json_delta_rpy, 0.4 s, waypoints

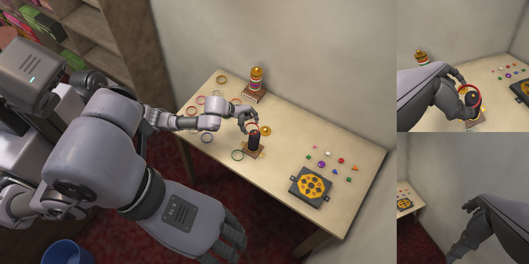R 603 -143 765, 0 0 -100, 100 0 0, 96, tips 15 -12 123, 26 105 124, 5 106 125, -16 106 122, -40 102 103. L 572 421 186, 45 -20 -87, -32 -95 5, 37, tips 15 -9 124, 23 -77 125, 5 -45 63, -12 -42 56, -28 -39 51. Base. Camera 674 -231 1222, -25 46 -85, 94 34 -9

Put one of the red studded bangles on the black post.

{"right": {"position": {"x": -0.6, "y": 0.1, "z": -0.4}, "rotation": {"roll": 0.0, "pitch": 0.1, "yaw": 0.0}}, "left": {"position": {"x": 15.5, "y": -2.2, "z": -8.1}, "rotation": {"roll": 0.2, "pitch": -0.1, "yaw": 0.1}, "grip": 0.23, "thumb": {"thumb_x": 1.9, "thumb_y": -12.2, "thumb_z": -0.9}, "index": {"index_x": -1.0, "index_y": 11.6, "index_z": -1.8}, "middle": {"middle_x": 0.0, "middle_y": 0.4, "middle_z": 0.2}, "ring": {"ring_x": 0.1, "ring_y": -0.1, "ring_z": -0.2}, "little": {"little_x": 0.2, "little_y": -0.1, "little_z": -0.1}}, "base": {"forward": 0.0, "left": -0.1, "turn_left": 0.0}}
